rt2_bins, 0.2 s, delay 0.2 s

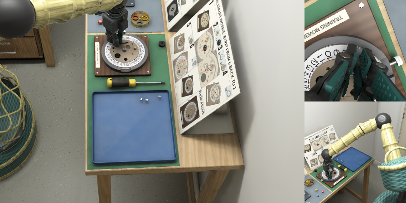R 681 -215 55, -1 1 -100, 79 61 0, 8. Camera 477 -1299 1396, 18 50 -85, 97 -23 7

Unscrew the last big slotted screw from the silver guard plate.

0 127 122 128 129 128 209 255
